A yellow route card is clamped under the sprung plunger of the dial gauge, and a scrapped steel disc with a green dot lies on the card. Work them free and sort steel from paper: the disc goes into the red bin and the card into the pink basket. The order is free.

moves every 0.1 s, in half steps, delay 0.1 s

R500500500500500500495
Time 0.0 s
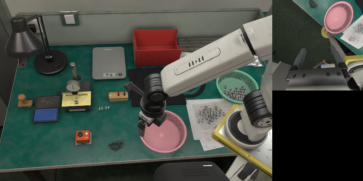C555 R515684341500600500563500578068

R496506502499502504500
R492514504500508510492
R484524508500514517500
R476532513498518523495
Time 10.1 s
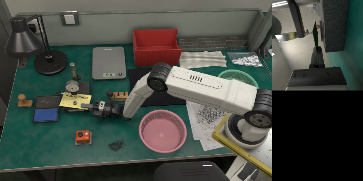C555 R446752399400500508500600500000

R499502484500518500500
R491502479500536500500
R489502480500534500500
R500502486500508500500
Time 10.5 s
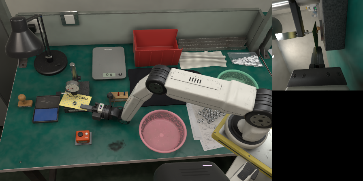C555 R445752397403500526500600500000

R513502492500478500500
R521502498500460500500
R523502499500460500500
R511504491500488500500
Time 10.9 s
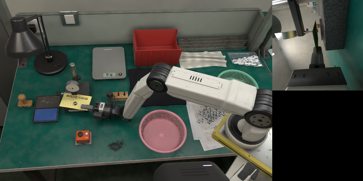C555 R447751398400500508500600500000

R497504483500518500500
R489502477500536500500
R488502479500534500500
R500502486500508500500
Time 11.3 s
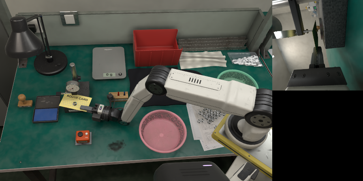C555 R445752396404500526500600500000

R515502493500478500500
R524502497500460500500
R524502497500460500500
R511502491500488500500
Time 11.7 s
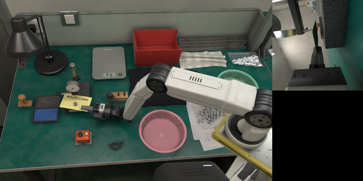C555 R447752396400500508500600500000

R496502482500518500500
R486502478500536500500
R485502480500534500500
R499502487500506500500
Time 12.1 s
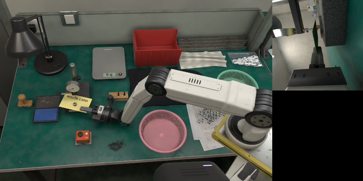C555 R445752394404500526500600500000

R513502492500480500500
R516502494500476500500
hold
R507502490
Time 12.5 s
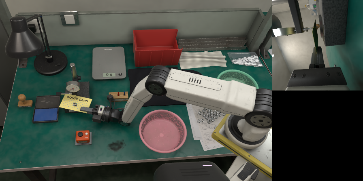C555 R446752394402500517500600500000

hold
hold
hold
hold
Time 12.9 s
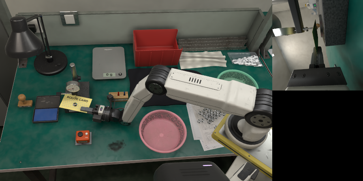C555 R446752394401500517500600500000

hold
hold
hold
R513502495500482500500
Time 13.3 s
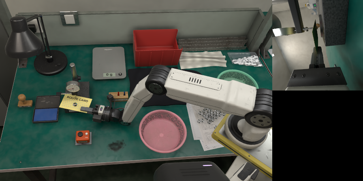C555 R446752394401500517500600500000

R520502497500470500500
R513502492500488500500
R497504483500518500500
R488504479500536500500
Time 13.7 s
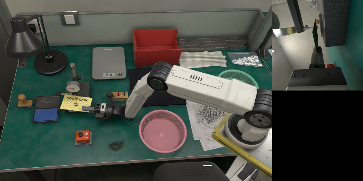C555 R447751394401500513500600500000

R487504481500534500500
R502502487500508500500
R517502493500478500500
R527502497500460500500
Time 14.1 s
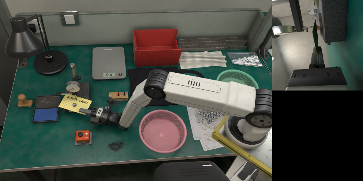C555 R446752393402500521500600500000

R527502500500462500500
R513502492500490500500
R494502484500520500500
R485504480500536500500
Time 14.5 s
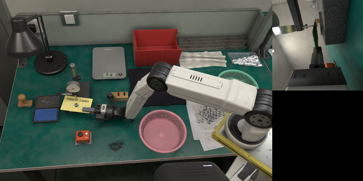C555 R447752393401500513500600500000

R485502480500534500500
R500502486500508500500
R519502494500478500500
R528502498500460500500
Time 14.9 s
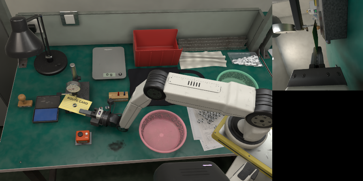C555 R446752392402500521500600500000

R528502498500462500500
R513502492500490500500
R496504482500520500500
R483504478500536500500
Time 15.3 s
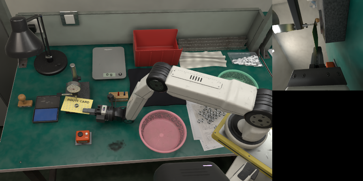C555 R448751392401500513500600500000

R485504480500534500500
R500502486500506500500
R520502492500476500500
R531502498500460500500
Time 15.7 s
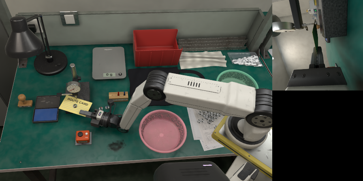C555 R446752391402500520500600500000

R530502499500462500500
R513504492500490500500
R494504484500520500500
R483502478500536500500
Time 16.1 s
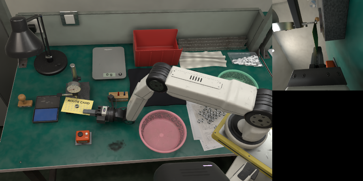C555 R448752390401500513500600500000

R483502478500534500500
R500502486500508500500
R520502492500478500500
R533502499500460500500
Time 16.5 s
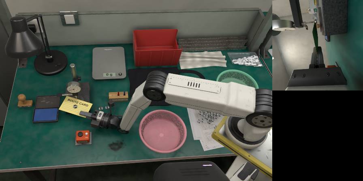C555 R447751389402500521500600500000

R533504499500462500500
R516504492500490500500
R494504481500520500500
R482502477501536498500
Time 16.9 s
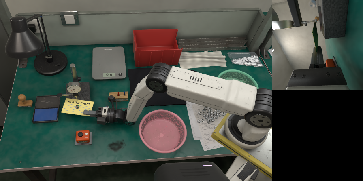C555 R449752389401500513500600500000

R481502479501534498500
R500502486500508500500
R517500500500482500500
R518500506500478500500
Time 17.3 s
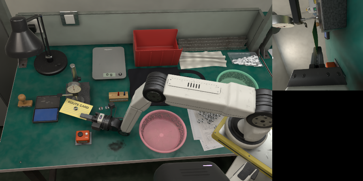C555 R448752387402500521500600500000

hold
hold
R498500499
hold
hold
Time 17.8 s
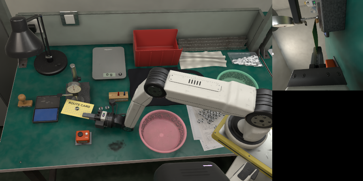C555 R449752387401500516500600500000

R499484484500498500500
R499468467500492500500
R501458450500480500500
R511458446500470500500
R539456466500464500500
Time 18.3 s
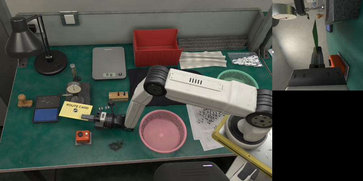C555 R449746379400500507500600500000

R568458497500464500500
R589462526500470500500
R596466544499476502500
R598468555499482502500
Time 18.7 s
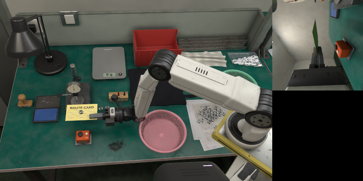C555 R464737380401500484500600500000

R596470561500488500500
R596472565500490500500
R595474567500492500500
R592476570502494501500
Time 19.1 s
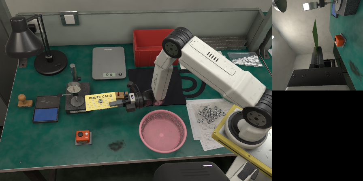C555 R483731392403500475500600500000

R591476572502496501500
R590476574500496500500
R590478574
R586480576
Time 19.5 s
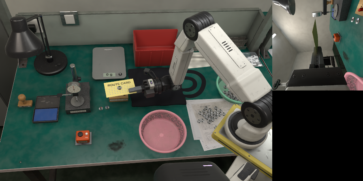C555 R502726407404500472500600500000

R584482579
R583482581
R580484584
R578486587499502502500
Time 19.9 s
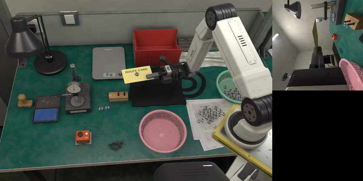C555 R520722423404500472500600500000

R577488589
R573492591500504500500
R568494595500506500500
R563498598500510500500
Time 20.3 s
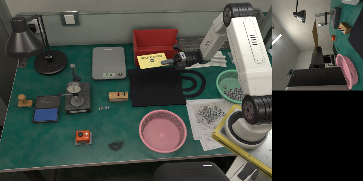C555 R536720442403500474500600500000

R559500603500510500500
R551506607500512500500
R542510611500514500500
R527516610500516500500
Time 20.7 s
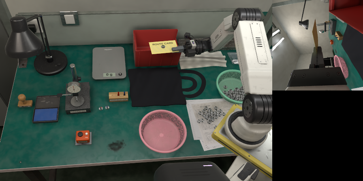C555 R547721464402500481500600500000

R516522605500518500500
R506522585500518500500
R498518562500514500500
R493512534
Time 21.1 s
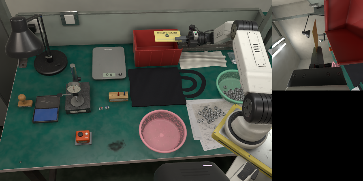C555 R551725483400500492500600500000

hold
R499500502
hold
hold
